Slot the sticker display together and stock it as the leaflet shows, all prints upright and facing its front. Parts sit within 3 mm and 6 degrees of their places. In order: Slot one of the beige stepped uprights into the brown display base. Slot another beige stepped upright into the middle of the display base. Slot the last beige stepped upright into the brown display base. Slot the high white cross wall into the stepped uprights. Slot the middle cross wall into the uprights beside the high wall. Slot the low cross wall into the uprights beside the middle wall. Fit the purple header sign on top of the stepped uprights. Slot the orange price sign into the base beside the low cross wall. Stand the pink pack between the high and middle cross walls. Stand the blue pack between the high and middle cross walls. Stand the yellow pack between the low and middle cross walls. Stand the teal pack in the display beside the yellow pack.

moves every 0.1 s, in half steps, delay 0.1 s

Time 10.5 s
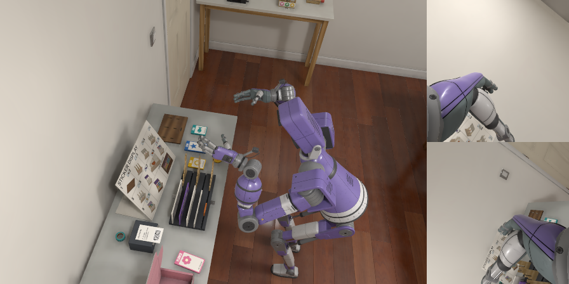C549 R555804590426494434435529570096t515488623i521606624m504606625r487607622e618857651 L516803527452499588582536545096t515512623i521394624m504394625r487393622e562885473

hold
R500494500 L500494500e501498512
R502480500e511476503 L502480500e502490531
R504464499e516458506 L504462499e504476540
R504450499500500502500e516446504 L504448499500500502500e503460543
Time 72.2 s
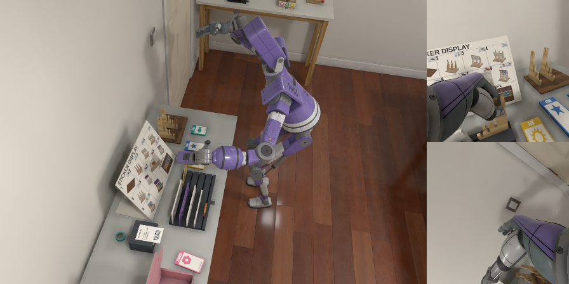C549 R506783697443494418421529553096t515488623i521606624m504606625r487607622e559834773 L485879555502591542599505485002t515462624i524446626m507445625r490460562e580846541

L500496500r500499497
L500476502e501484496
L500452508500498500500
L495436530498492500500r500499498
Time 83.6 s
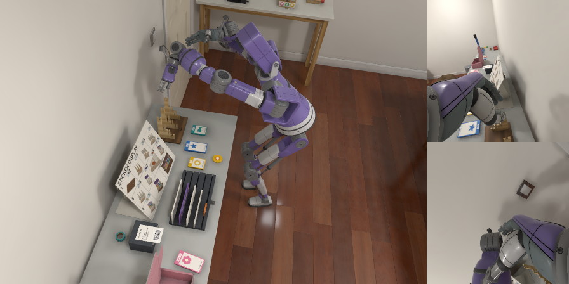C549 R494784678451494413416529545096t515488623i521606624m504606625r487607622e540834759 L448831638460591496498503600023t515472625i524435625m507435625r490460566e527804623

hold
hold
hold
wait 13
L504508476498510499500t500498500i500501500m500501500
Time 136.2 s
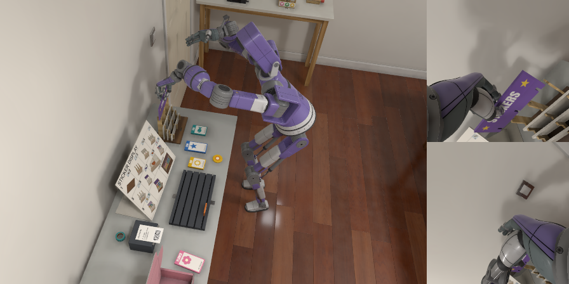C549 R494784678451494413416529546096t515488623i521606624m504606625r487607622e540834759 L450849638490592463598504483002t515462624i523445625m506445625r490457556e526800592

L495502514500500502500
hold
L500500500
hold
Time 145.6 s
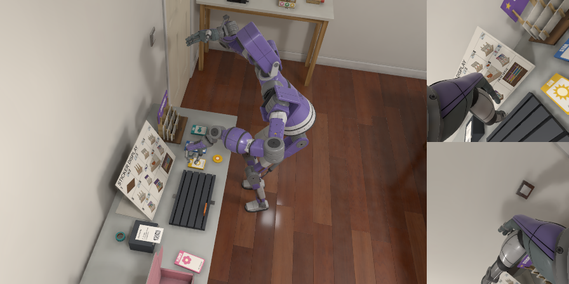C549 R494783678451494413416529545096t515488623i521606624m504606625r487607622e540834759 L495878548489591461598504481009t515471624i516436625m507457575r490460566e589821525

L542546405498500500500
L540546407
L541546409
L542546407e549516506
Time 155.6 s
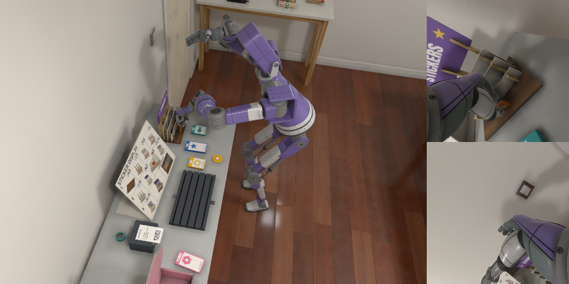C549 R494783678451494413416529546096t515488623i521606624m504606625r487607622e540834759 L474907642491590458599503485000t515463624i516443626m506455563r490457556e524838590

Li500497500m500500501
Lt500502500i500497500m500499504r500502505
Li499498500m500500505r500502506
Lt499501500m500503505r500502506
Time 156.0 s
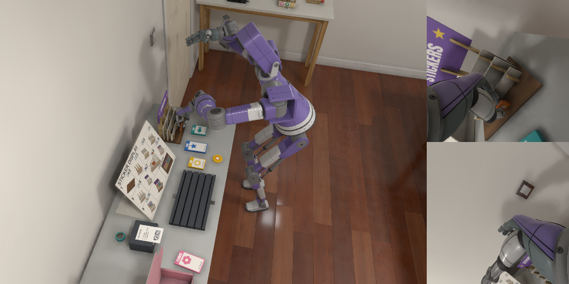C549 R494783678451494413416529545096t515488623i521606624m504606625r487607622e540834759 L474907641491590458599503486003t516466624i516440626m506455564r490458557e524838590

Lt499503500i499497500m500502505r500501505
Lm500499504
Li499496499m500499504
Li499496500r500500501
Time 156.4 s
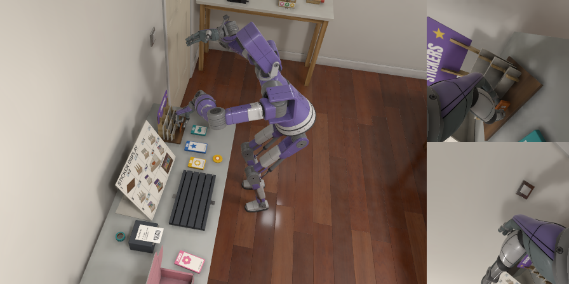C549 R494783678451494413416529545096t515488623i521606624m504606625r487607622e540834759 L474907642491590458599503485006t515468624i516439625m506457571r490460565e524838590

L499492504
L501476512m500500501
L502466516i499496501
L504466516i500499500e496478509
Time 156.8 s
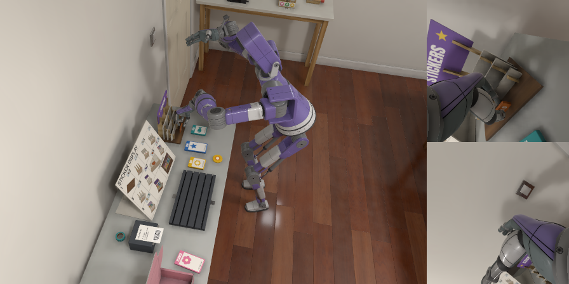C549 R494783678451494413416529546096t515488623i521606624m504606625r487607622e540834759 L474905643491590458599503485008t515469624i515437625m506456574r490460566e524837590

L503476512i500501500e496480509
L502486508i500502500
hold
hold
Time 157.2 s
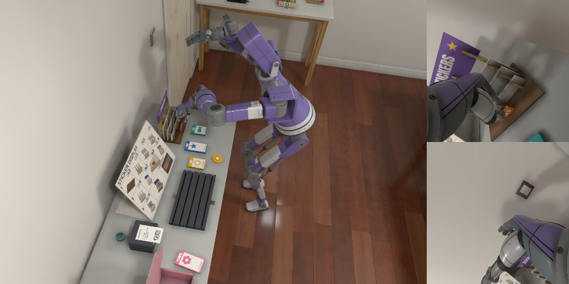C549 R494784678451494413416529546096t515488623i521606624m504606625r487607622e540834759 L475900645491590458599503486008t515469624i515436625m506456574r490460566e523834592

hold
L500478500
L500456500
L500448498
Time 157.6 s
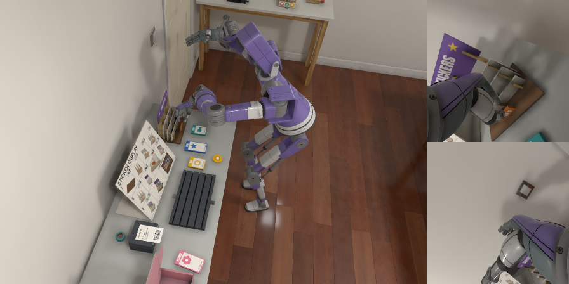C549 R494784678451494413416529546096t515488623i521606624m504606625r487607622e540834759 L475899645491590458599503485008t515469624i515437626m506456574r490460566e523833591

L500458498
L500476500
hold
hold
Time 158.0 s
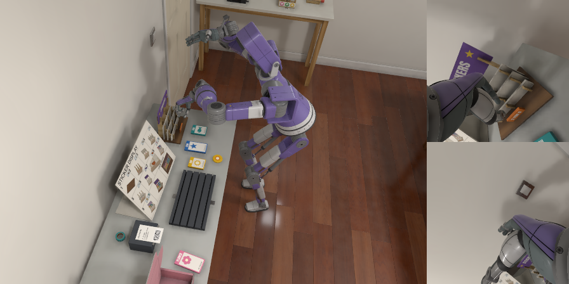C549 R494783678451494413416529545096t515488623i521606624m504606625r487607622e540834759 L475890645491590458599503485008t515469624i515437626m506456574r490460566e523829590

hold
hold
B500504501
B499511503
B498519506
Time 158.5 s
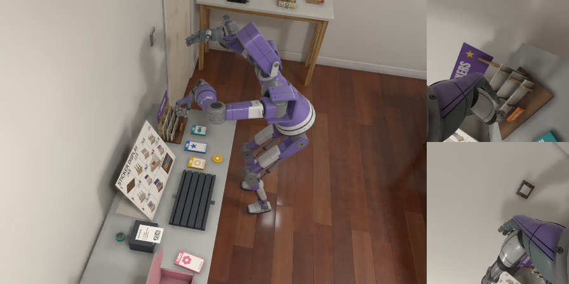C549 R494784678451494413416529545096t515488623i521606624m504606625r487607622e540834758 L475890644491590458599503486008t515469624i515437626m506456574r490460566e523829590

B498525508
B497530509
L500500498 B497533509
B497534510
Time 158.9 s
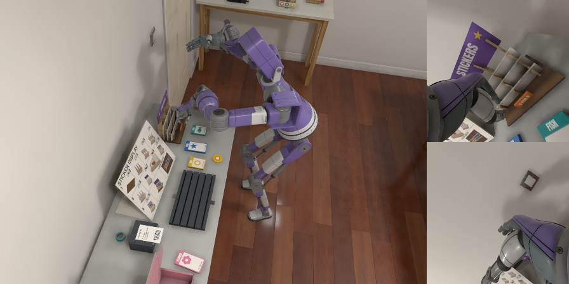C549 R496784664453494412415529543096t515488623i521606624m504606625r487607622e540834748 L477890630492590458599503488008t515469624i515437626m506456574r490460566e526829579

B498532509
B498528508
B498522506
B498514505
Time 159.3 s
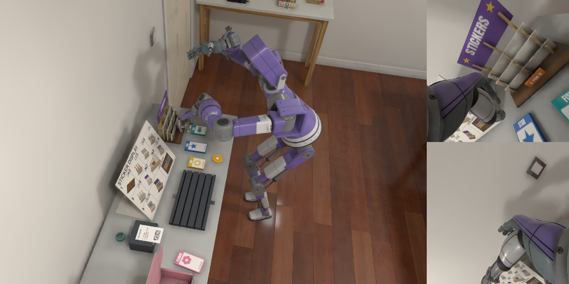C549 R498783648455494411414529541096t515488623i521606624m504606625r487607622e540834732 L481890614493590458600503490008t515469624i515437626m506456574r490460566e531829563

B499507503
B501503501
B503504501
B506509503
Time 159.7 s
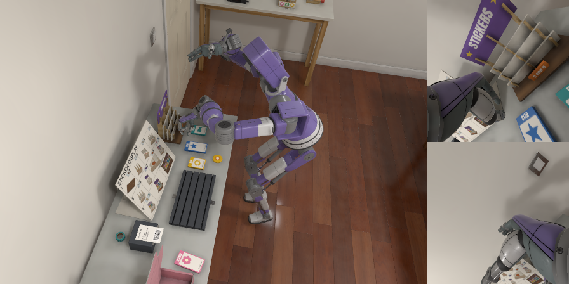C549 R499783644456494410413529541096t515488623i521606624m504606625r487607622e540834728 L481890610494590458600503491008t515469624i515437626m506456574r490460566e532829558

B509514505
B512518507
B515522508
B517526510
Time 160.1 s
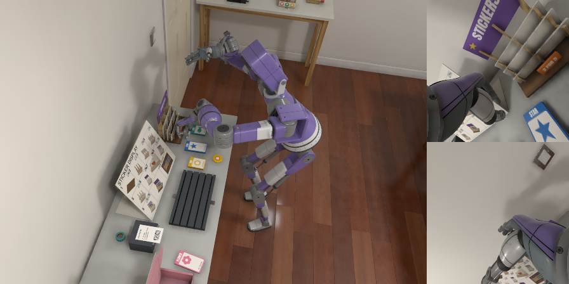C549 R496783636457494410413529539096t515488623i521606624m504606625r487607622e536834721 L479890601494590458600503493008t515469624i515437626m506456574r490460566e531829552

B518529511
B520532512
B522534512
B523536513
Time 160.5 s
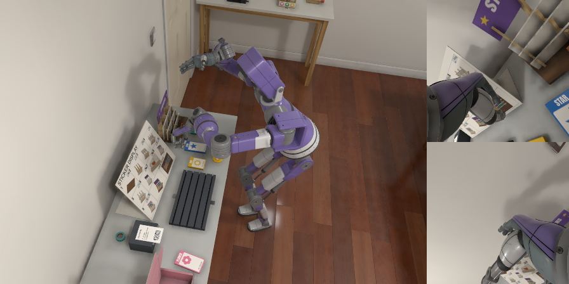C549 R490783618460494408411529536096t515488623i521606624m504606625r487607622e528834706 L474890583496590457600503496008t515469624i515437626m506456574r490460566e527829536

B524538514
B526540515
B526540515
B526540515
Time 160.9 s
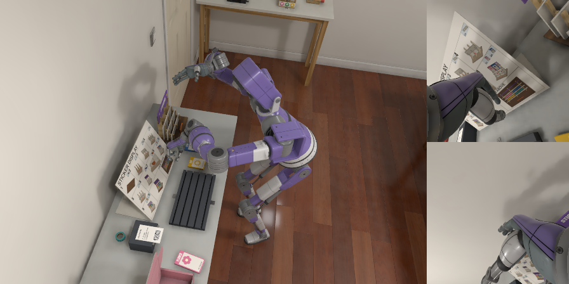C549 R483783595464494407410529533096t515488623i521606624m504606625r487607622e517834685 L468890560497590457600503500008t515469624i515437626m506456574r490460566e524829515

B526540515
B525540515
B525539514
B524537513
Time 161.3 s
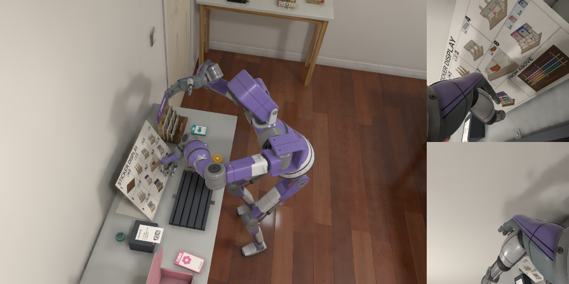C549 R476783571468494405409529529096t515488623i521606624m504606625r487607622e507834662 L464890535499590457600503504008t515469624i515437626m506456574r490460566e521829493

B522534513
B520532512
B519529511
B517526510
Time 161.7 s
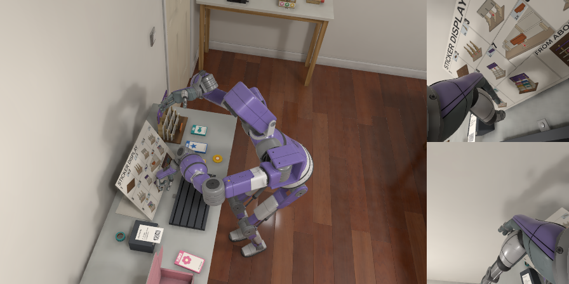C549 R472783551472494404408529526096t515488623i521606624m504606625r487607622e499834642 L460890514501590457600503508008t515469624i515437626m506456574r490460566e519829473

B515522508
B512518507
B510515505
B506510504
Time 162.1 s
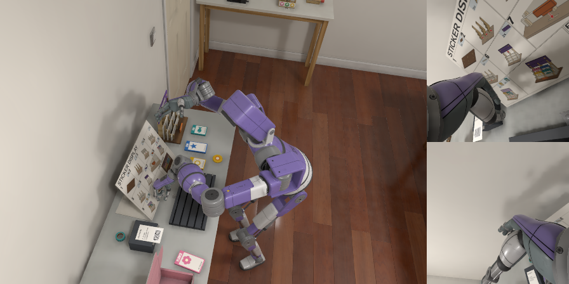C549 R469784537474494404407529523096t515488623i521606624m504606625r487607622e494834628 L459890501502590457599503510008t515469624i515437626m506456574r490460566e519829460

B504506502
hold
hold
hold
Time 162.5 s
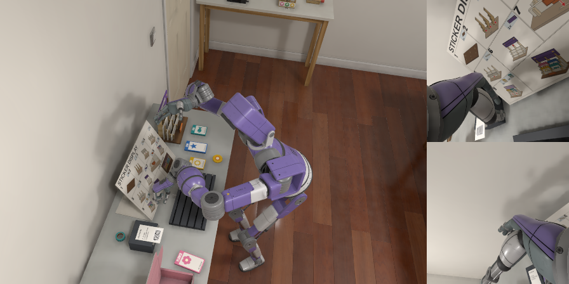C549 R469783534474494403407529523096t515488623i521606624m504606625r487607622e493834624 L458890497502590457599503511008t515469624i515437626m506456574r490460566e518829456

hold
hold
hold
hold
L508496483500516500500t500502500i500498500
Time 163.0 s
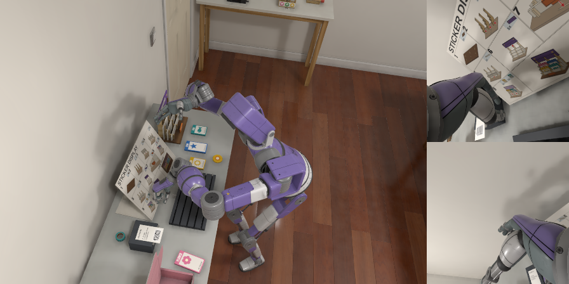C549 R469783535474494403407529523096t515488623i521606624m504606625r487607622e493834624 L458890498502590457599503511008t515469624i515437626m506456574r490460566e518829456

L518494465500534500500t500508500i500493500
L525492450500546500500t500513500i500487500
L527490446500552498500t500516500i500484500
L527490444500554498500t500517500i500483500e571476408
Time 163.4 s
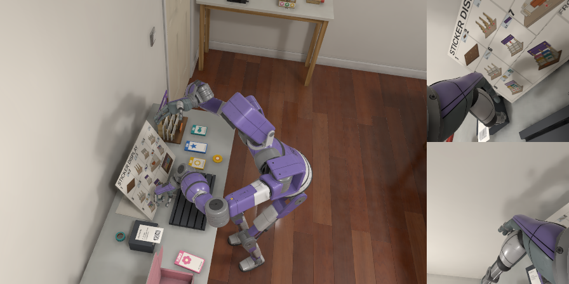C549 R469783535475494403407529523096t515488623i521606624m504606625r487607622e493834624 L461889492493590457600503491018t515476624i515430626m506456574r490460566e524827445

L528490441500556500500t500518500i500483500e581474411
L528492441502556500500t500516500i500484500
L528492441501554498500
L526496442500554498500
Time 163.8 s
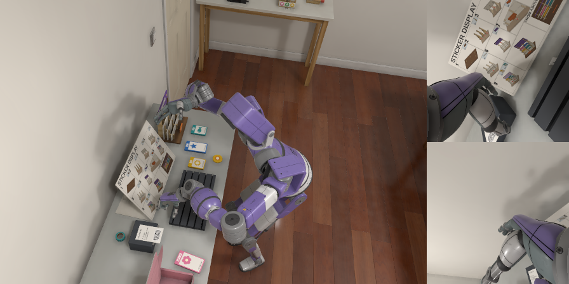C549 R469783535475494403407529523096t515488623i521606624m504606625r487607622e493834624 L466887480478590463588502453051t515498624i515408626m506456574r490460566e541822427

L527502446500554498500
L524508448501550498500e557464471
L521510453502546500500e537454484
Re502496501 L517510454500542500500e529462493
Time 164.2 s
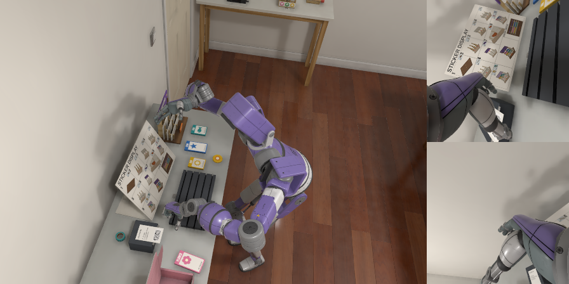C549 R469783535475494403407529523096t515488623i521606624m504606625r487607622e493834624 L472887469467591473565501424058t515503624i515403626m506456574r490460566e556817418

L514510459500536500500e526494487
L515516463500534500500
L514516466500534500500
L520524456500542498500
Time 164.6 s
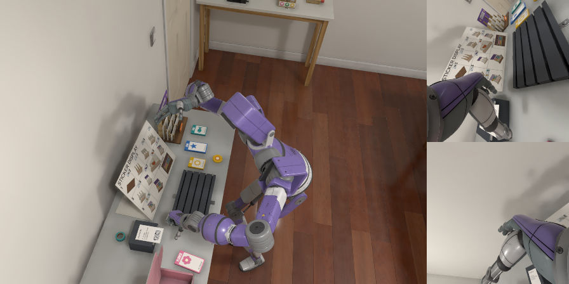C549 R469783535474494403407529523096t515488623i521606624m504606625r487607622e493833624 L475889461460590483542502409058t515503624i515403626m506456574r490460566e562815416

L524530447500552498500
L526534440500558500500
L525534442500556502500
L523536443500554500500
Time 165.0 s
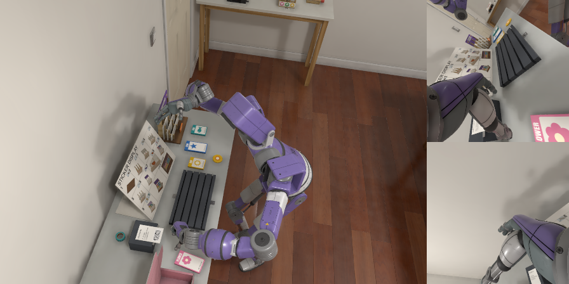C549 R469783535474494403407529523096t515488623i521606624m504606625r487607622e493833625 L480895451458591497509501400058t515503624i515403626m506456574r490460566e567828413

L521536445500554500500
L517530454500546500500
L514522466498534500500
L507512480498520500500
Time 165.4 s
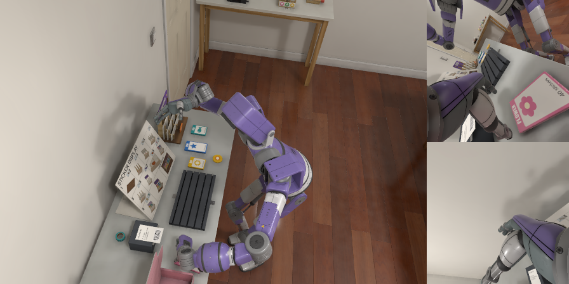C549 R469783535474494404407529523096t515488623i521606624m504606625r487607622e493833624 L484902440459590514473503404058t515503624i515403626m506456574r490460566e562835416

hold
L500502498498502499500
hold
L500500500
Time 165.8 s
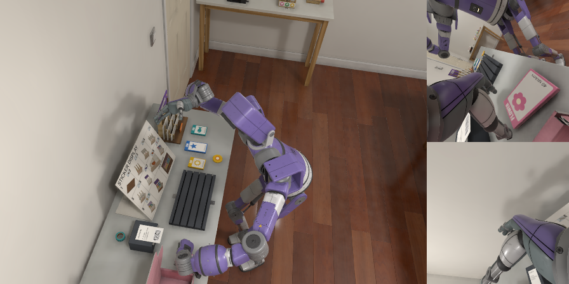C549 R469783535474494403407529523096t515488623i521606624m504606625r487607622e493833624 L485904438461590517464502407058t515503624i515403626m506456574r490460566e560836417

hold
L500502500
L499518496
L496534493
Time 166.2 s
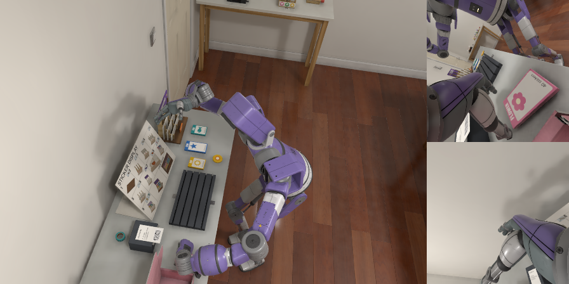C549 R469783535474494403407529523096t515488623i521606624m504606625r487607622e493833624 L485904438461591516464501407058t515503624i515403626m506456574r490460566e560836417

L493540496
L490536501t500497500i500502500e480512511
L492524502t500496500i500504500
L496510501t500496500
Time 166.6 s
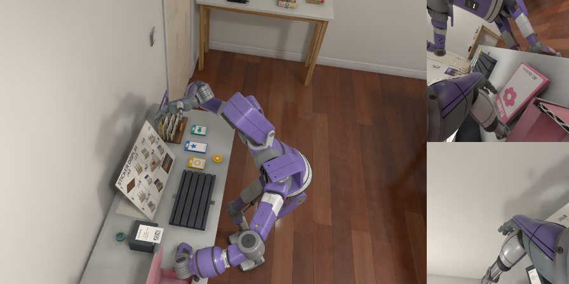C549 R469784535474494404407529523096t515488623i521606624m504606625r487607622e493833624 L484912437461591516464501407056t515501624i515405626m506456574r490460566e557839419

Li500501500
Lt500494500i500504500m500500498r500499498
Lm500500497r500500497
Lt500495500i500504500m500500497r500500497
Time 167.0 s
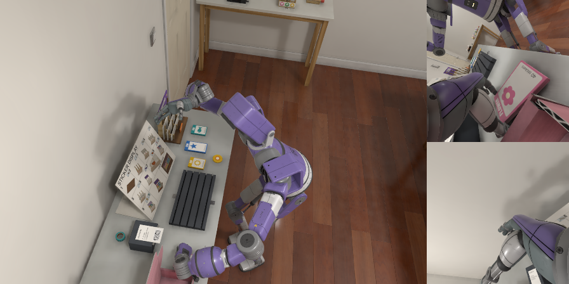C549 R469783535474494403407529523096t515488623i521606624m504606625r487607622e493833624 L484913437461591516464501407049t515496624i515409626m506456573r490460564e556840419

Lt501495500i500504500m500500497r500500497
Lt501495500i500504500m500500497
Lt501495500i500505500m500500497r500499498
Lt500494500
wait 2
L508468498i500505500
